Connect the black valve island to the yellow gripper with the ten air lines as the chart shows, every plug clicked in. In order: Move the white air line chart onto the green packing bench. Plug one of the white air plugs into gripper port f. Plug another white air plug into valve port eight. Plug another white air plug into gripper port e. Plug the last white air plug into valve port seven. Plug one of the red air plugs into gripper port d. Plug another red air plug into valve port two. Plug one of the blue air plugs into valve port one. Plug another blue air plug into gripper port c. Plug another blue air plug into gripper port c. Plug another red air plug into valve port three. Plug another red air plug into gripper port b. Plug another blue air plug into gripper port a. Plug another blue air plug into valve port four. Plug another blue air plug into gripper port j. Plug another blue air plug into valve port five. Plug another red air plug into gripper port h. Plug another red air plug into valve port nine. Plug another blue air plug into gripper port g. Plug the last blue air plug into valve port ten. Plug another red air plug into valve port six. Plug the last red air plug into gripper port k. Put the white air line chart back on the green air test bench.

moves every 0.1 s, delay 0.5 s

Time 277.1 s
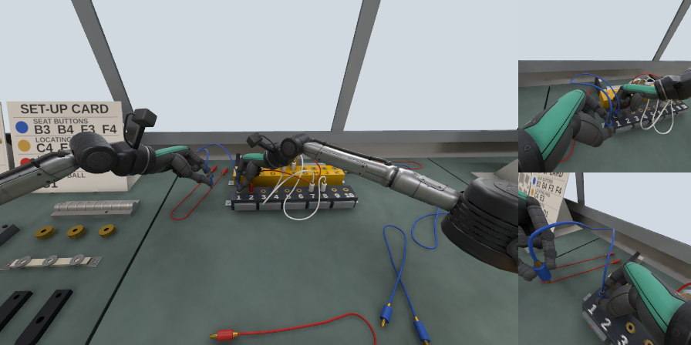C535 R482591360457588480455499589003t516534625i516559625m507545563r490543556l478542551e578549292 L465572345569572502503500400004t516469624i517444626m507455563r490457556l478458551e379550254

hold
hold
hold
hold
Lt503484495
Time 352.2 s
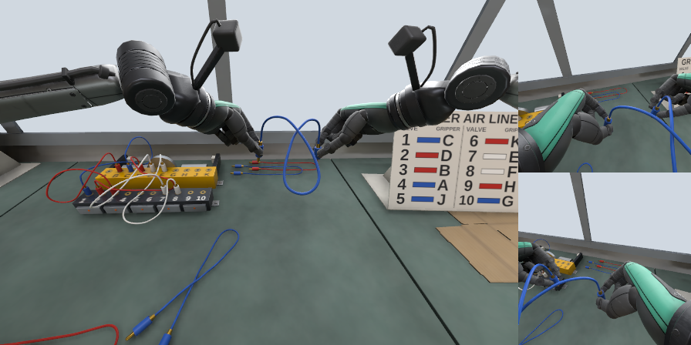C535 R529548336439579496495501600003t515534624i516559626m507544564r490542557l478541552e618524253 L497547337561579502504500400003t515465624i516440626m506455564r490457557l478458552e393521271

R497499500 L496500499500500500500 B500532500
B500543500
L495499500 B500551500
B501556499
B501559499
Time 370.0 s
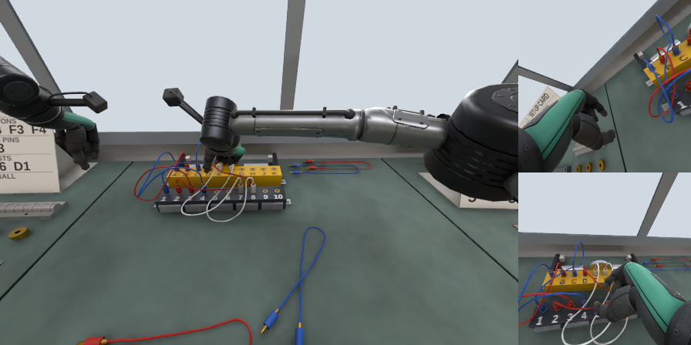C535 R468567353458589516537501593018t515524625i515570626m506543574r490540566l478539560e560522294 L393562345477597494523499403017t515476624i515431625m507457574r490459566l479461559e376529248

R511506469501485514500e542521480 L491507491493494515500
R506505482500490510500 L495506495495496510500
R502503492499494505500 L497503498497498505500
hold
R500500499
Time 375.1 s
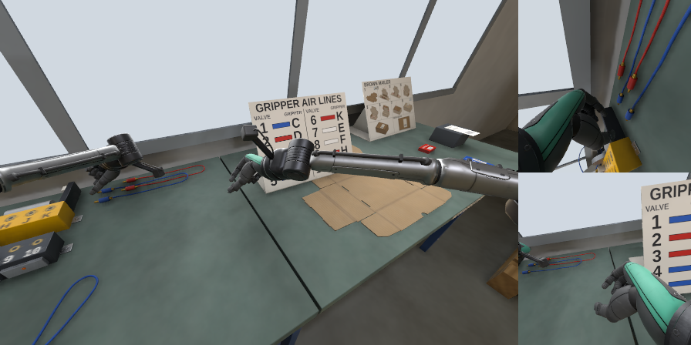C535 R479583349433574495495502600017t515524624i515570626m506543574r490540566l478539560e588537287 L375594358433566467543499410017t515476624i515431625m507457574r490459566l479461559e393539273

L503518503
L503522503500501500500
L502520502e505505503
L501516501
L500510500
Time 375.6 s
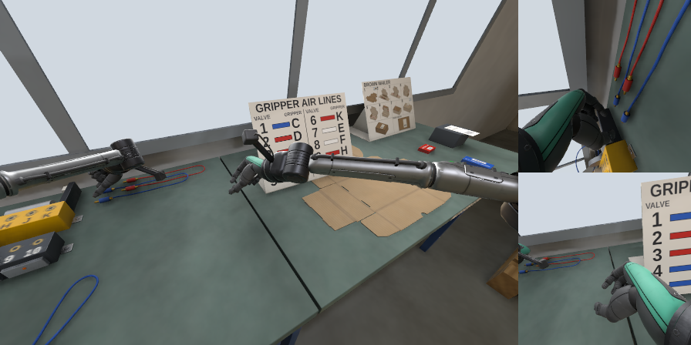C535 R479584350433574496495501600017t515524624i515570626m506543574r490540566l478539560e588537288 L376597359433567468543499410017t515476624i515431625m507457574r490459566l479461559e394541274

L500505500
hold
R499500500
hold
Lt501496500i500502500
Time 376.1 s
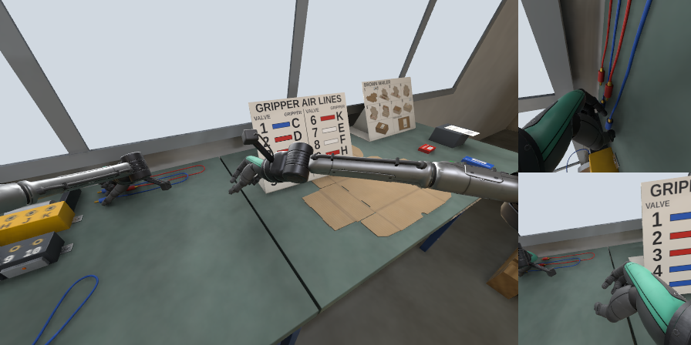C535 R479583350433574496495501600017t515524624i515570626m506543574r490540566l478539560e588537287 L376606360432566468542499409017t514476624i515431625m507457574r490459566l479461559e397544276

Lt501494500i500504500
hold
L500501499t502495500i501505500
Lt502495500i501505500
Lt501495500i501506500
Lt501495500i501506500
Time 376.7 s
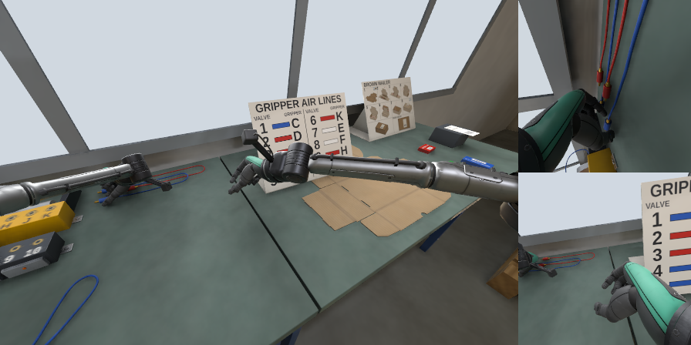C535 R479583350433574496495501600017t515524624i515570626m506543574r490540566l478539560e588537288 L376606360432567468542500409015t514474624i514431625m507457574r490459566l479461559e397544276

Lt501495500i501507500
Lt501495500i501508500
Lt500495500i501509499
Lt501497499i501507498
Lt501491497i502512496m500500498r500500498l500500499
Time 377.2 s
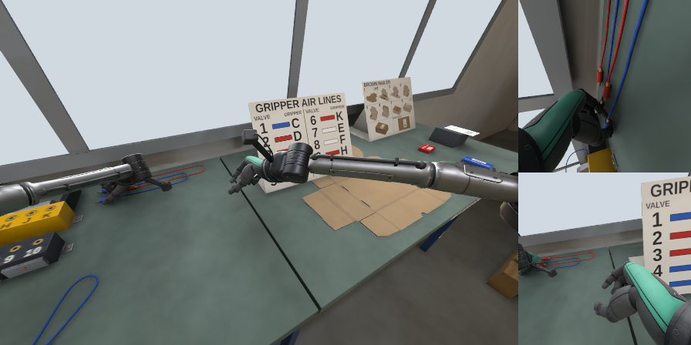C535 R479583350433574496495501600017t515524624i515570626m506543574r490540566l478539560e588537288 L376606360432567469542500409007t514468625i515435626m507457574r490459566l479461559e397544276

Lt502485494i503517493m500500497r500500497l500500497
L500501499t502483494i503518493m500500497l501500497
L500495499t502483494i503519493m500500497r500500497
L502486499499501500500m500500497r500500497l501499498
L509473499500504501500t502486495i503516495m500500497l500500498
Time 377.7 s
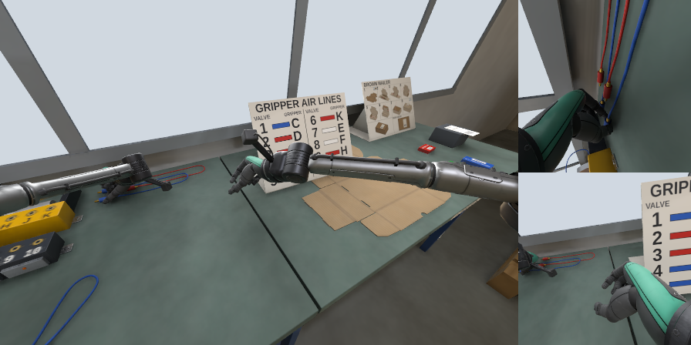C535 R479583350433574496495501600017t515524624i515570626m506543574r490540566l478539560e588537288 L376606360432566469542500409002t515465625i515439626m507456574r490459565l479461559e397544276

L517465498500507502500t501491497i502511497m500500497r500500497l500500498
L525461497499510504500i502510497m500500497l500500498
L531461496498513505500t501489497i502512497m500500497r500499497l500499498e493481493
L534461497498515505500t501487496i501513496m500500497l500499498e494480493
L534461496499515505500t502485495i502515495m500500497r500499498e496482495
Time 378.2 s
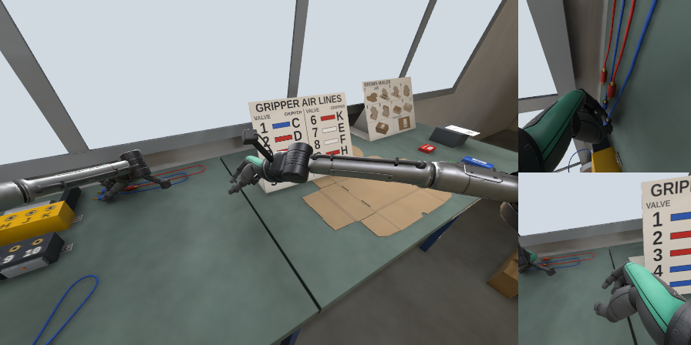C535 R479583350433574496495501600017t515524624i515570626m506543574r490540566l478539560e588537287 L377602360432566469541499409001t515464624i515440626m507456569r490460561l479460555e396543275

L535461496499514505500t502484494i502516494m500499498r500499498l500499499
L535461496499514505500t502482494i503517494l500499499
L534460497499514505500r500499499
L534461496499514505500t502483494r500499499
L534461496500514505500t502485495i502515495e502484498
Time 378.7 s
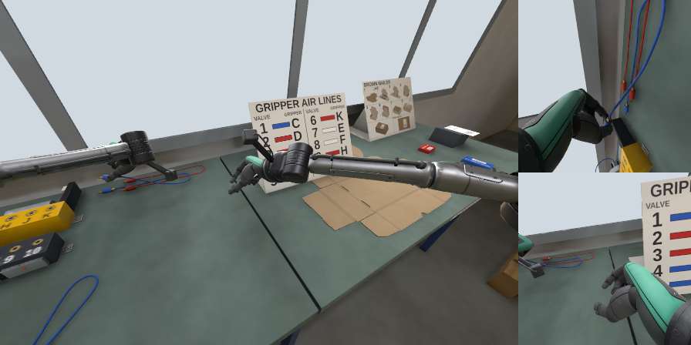C535 R479584350433574496495501600017t515524624i515570626m506543574r490540566l478539560e588537288 L394579359421560488516501401002t515465625i515440626m507456564r490459557l478459552e391532271

L533460496501514505500t501490497i501510497m500500499e503482498
R500501500 L532459496501514505500t501492497i501509497e502483497
L532460496501515505500t501491497m500500501r500500501e503484497
R501501500 L532460497501514505500l501500501
R501501500 L532460496501514505500
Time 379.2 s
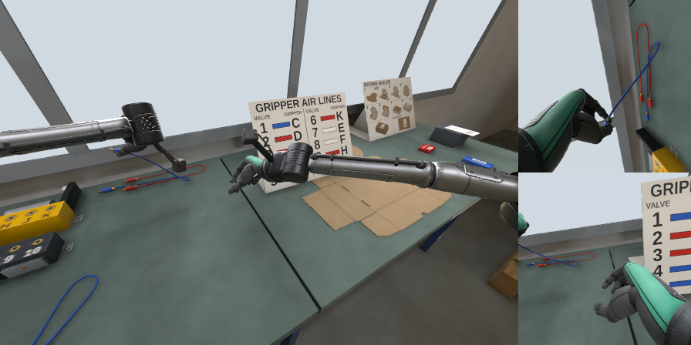C535 R479583350433574496495501600017t515524624i515570626m506543574r490540566l478539560e588537287 L412558358415552509489500401002t515464624i516440626m507455563r490457556l478458551e391524270

R501502500 L531460496501514504500
R500501500 L528459497502512504500
R500501500 L523458497502510504500e508482498
R500501500 L520457497501509503500
R501501500 L518458497501509502500t502490497
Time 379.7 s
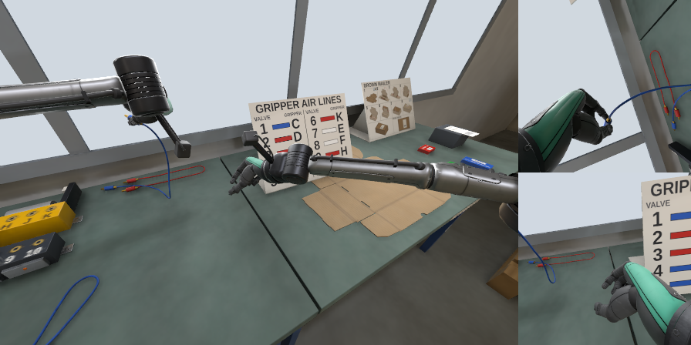C535 R480584350433574496495501600017t515524624i515570626m506543574r490540566l478539560e588538288 L430536357416543533463500407003t515465624i515440626m507455564r490457557l478458552e393516269

R501501500 L517458498502508502500
R500502500 L514461498502506502500t502488497i502511497
L511464499501505501500t502486496i502513496m500500499e508487498
R500501501 L507468499501504501500t502485495i503514495r499499499l500500499e507487497
R501501501 L503472499t501487496i502513496
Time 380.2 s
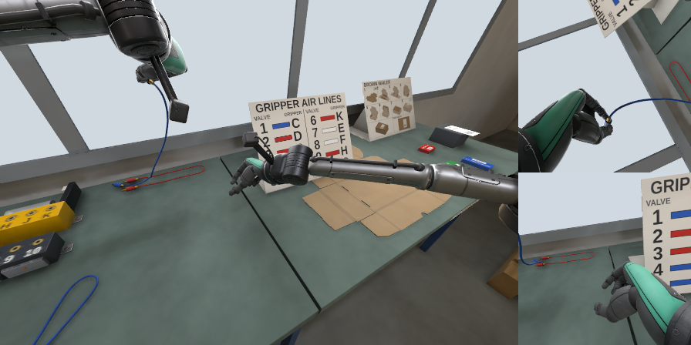C535 R480585350433574496495501600017t515524624i515570626m506543574r490540566l478539560e588538288 L442513357422537550446499416002t515465624i515440626m507455564r490457557l479458552e397508268

L501475499t501489496i501512496
R500501500 L500477500t501492497i500509497
R500501500 L500477500i501509497m500500501r500501500l500500501
R500502500 L500476500r500501501
L500477499t501491498
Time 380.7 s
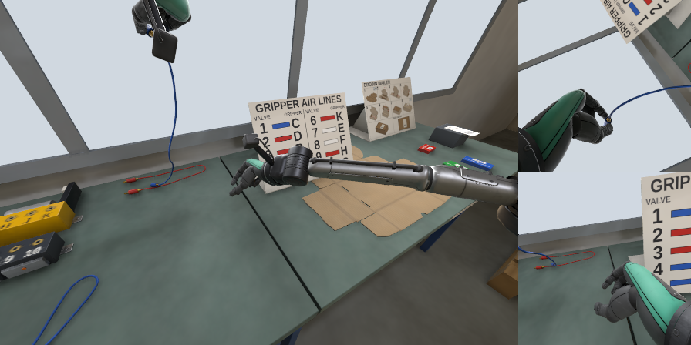C535 R480586350433574496494501600017t515524624i515570626m506543574r490540566l478539560e588539288 L448495357425534557439499421002t515464624i516440626m507455563r490457556l478458551e401501267

R501501500 L500479499
L500483499
L500488500e504494497
hold
L500498500
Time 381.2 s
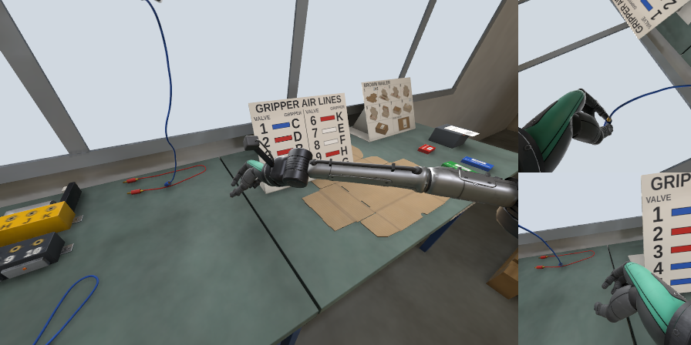C535 R480587351433574496495501600017t515524624i515570626m506543574r490540566l478539560e588539288 L448483357425534557439499421003t515465624i515440626m507455564r490458557l478458552e406498267

hold
hold
hold
hold
hold
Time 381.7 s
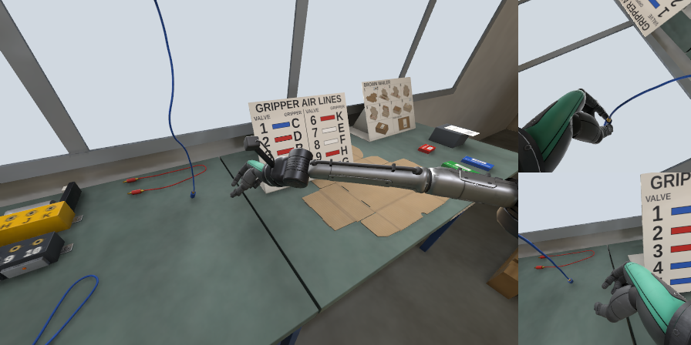C535 R480587350433574496495501600017t515524624i515570626m506543574r490540566l478539560e588539288 L448477357425534557439499421002t515465625i515440626m507455564r490458557l478458552e408495267

hold
hold
hold
hold
hold
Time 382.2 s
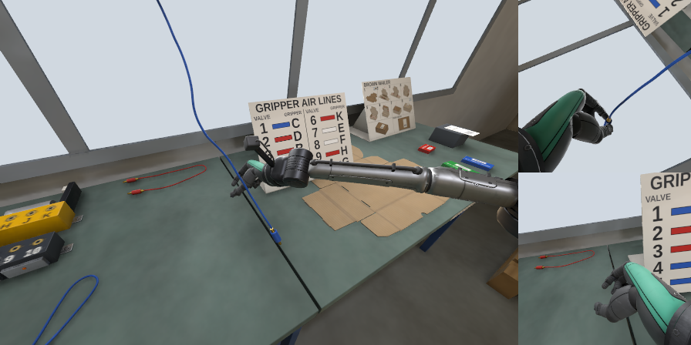C535 R480587350433574496495501600017t515524624i515570626m506543574r490540566l478539560e588539288 L448477357425534557439500421002t515465625i515440626m507455564r490458557l478458552e408495267

hold
hold
hold
hold
hold
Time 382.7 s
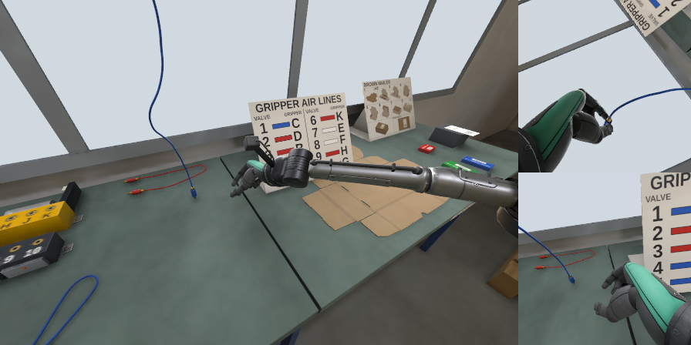C535 R480587350433574496495501600017t515524624i515570626m506543574r490540566l478539560e588539288 L448477357425534557439500421002t515465625i515440626m507455564r490458557l478458552e408495267

hold
hold
hold
hold
hold
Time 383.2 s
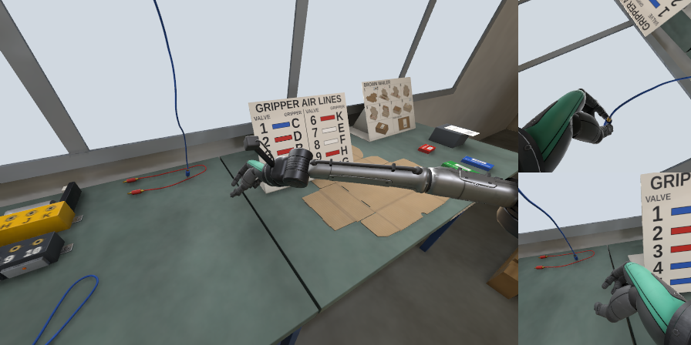C535 R480587350433574496495501600017t515524624i515570626m506543574r490540566l478539560e588539288 L448477357425534557439500421002t515465625i515440626m507455564r490458557l478458552e408495267

hold
hold
hold
hold
hold
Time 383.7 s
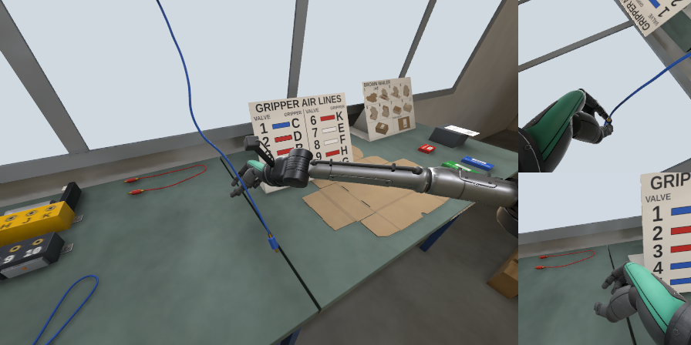C535 R480587350433574496495501600017t515524624i515570626m506543574r490540566l478539560e588539288 L448477357425534557439500421002t515465625i515440626m507455564r490458557l478458552e408495267

hold
hold
hold
hold
hold
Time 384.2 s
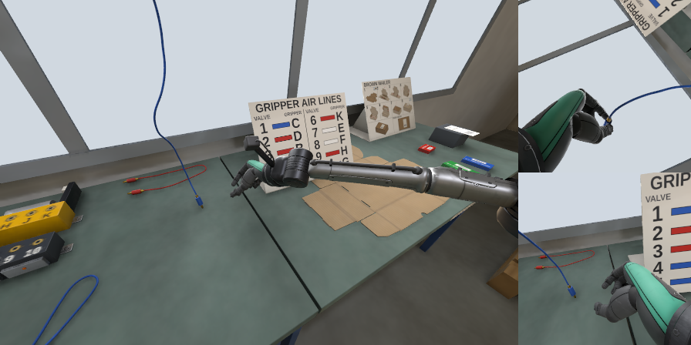C535 R480587350433574496495501600017t515524624i515570626m506543574r490540566l478539560e588539288 L448477357425534557439500421003t515465625i515440626m507455564r490458557l478458552e408495267

hold
hold
hold
hold
hold
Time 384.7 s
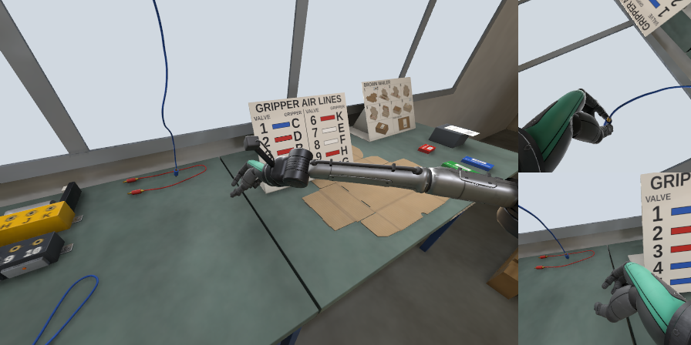C535 R480587350433574496495501600017t515524624i515570626m506543574r490540566l478539560e588539288 L448477357425534557439500421002t515465625i515440626m507455564r490458557l478458552e408495267

hold
hold
hold
hold
hold
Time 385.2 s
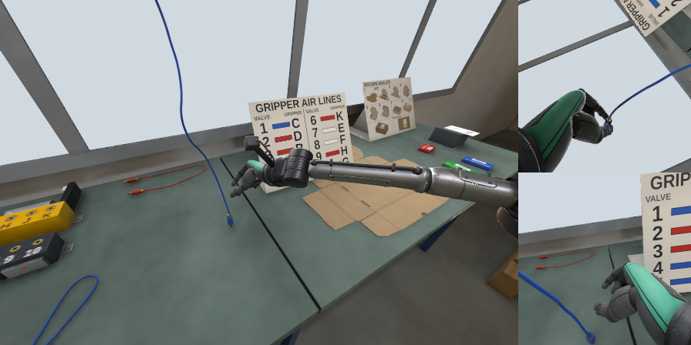C535 R480587350433574496495501600017t515524624i515570626m506543574r490540566l478539560e588539288 L448477357425534557439500421002t515465625i515440626m507455564r490458557l478458552e408495267

hold
hold
hold
hold
hold
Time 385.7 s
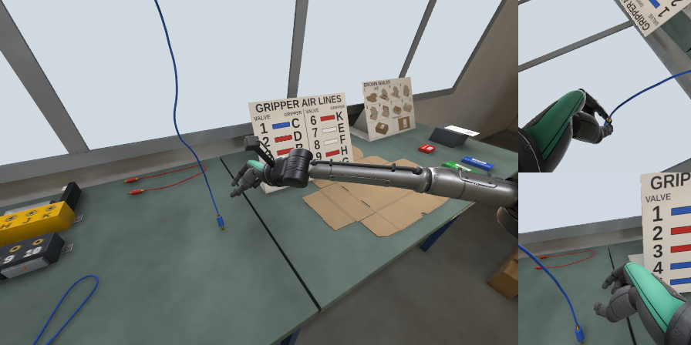C535 R480587350433574496495501600017t515524624i515570626m506543574r490540566l478539560e588539288 L448477357425534557439500421003t515465625i515440626m507455564r490458557l478458552e408495267

hold
hold
Lt500490497
hold
hold
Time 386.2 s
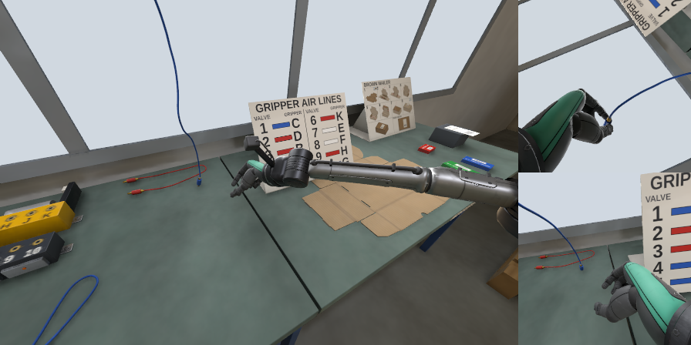C535 R480587350433574496495501600017t515524624i515570626m506543574r490540566l478539560e588539288 L448477357425534557439500421003t515465625i515440626m507455564r490458557l478458552e408495267

hold
hold
hold
hold
hold
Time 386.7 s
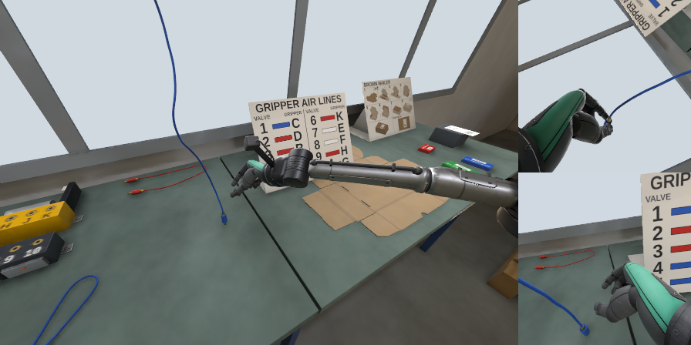C535 R480587350433574496495501600017t515524624i515570626m506543574r490540566l478539560e588539288 L448477357425534557439500421002t515465625i515440626m507455564r490458557l478458552e408495267

hold
hold
hold
hold
hold
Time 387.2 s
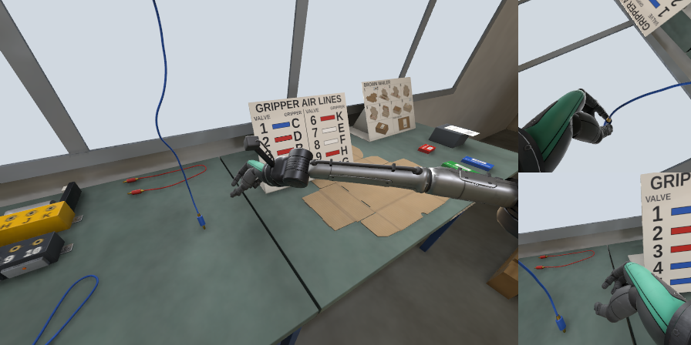C535 R480587350433574496495501600017t515524624i515570626m506543574r490540566l478539560e588539288 L448477357425534557439500421002t515465625i515440626m507455564r490458557l478458552e408495267

hold
hold
hold
hold
hold
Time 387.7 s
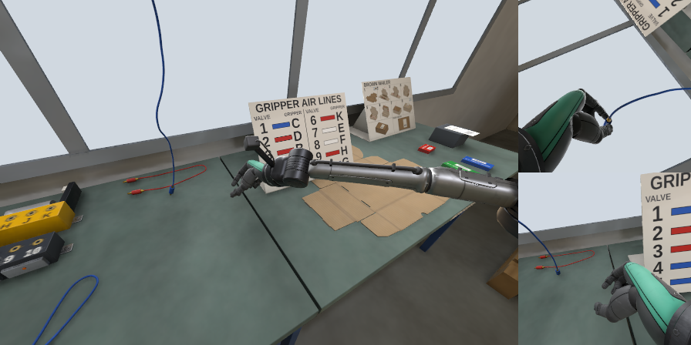C535 R480587350433574496495501600017t515524624i515570626m506543574r490540566l478539560e588539288 L448477357425534557439500421002t515465625i515440626m507455564r490458557l478458552e408495267

hold
hold
hold
hold
hold
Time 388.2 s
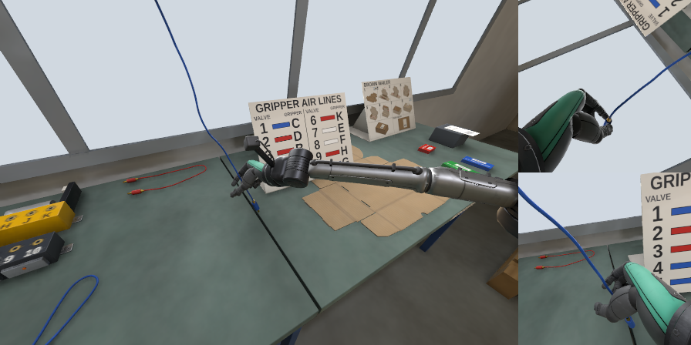C535 R480587350433574496495501600017t515524624i515570626m506543574r490540566l478539560e588539288 L448477357425534557439500421002t515465625i515440626m507455564r490458557l478458552e408495267

hold
L500502499
L500505499
hold
L500501500t502490497i501508498
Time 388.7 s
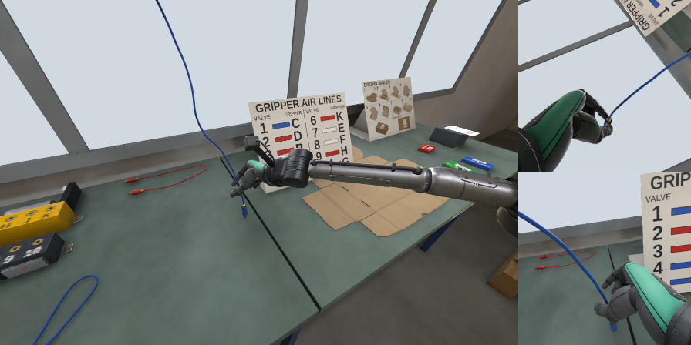C535 R480587350433574496495501600017t515524624i515570626m506543574r490540566l478539560e588539288 L448477357425534557439500421002t515465625i515440626m507455564r490458557l478458552e408495267

hold
hold
hold
hold
hold
